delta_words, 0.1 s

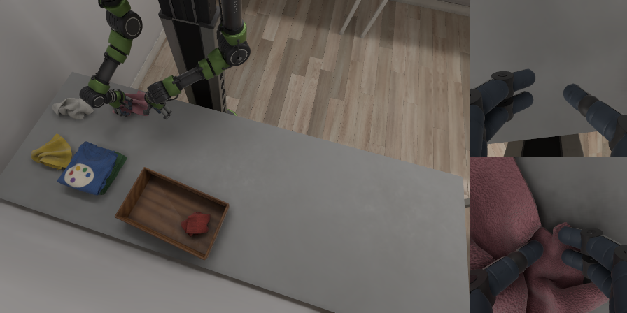R -574 1036 640, 3 100 4, -52 5 -85, 15, tips 0 -14 144, 12 17 145, -12 19 146. L -362 973 584, 0 100 0, -85 0 52, 26, tips 0 22 146, 12 -21 147, -12 -21 147. Base. Camera 1835, 1 94 34, 100 -1 0

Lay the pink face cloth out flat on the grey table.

R tipaway 1 open 3t500499501i500501500m500501500 L right 0 close 1t500501500i500500500m500500500 B500500500
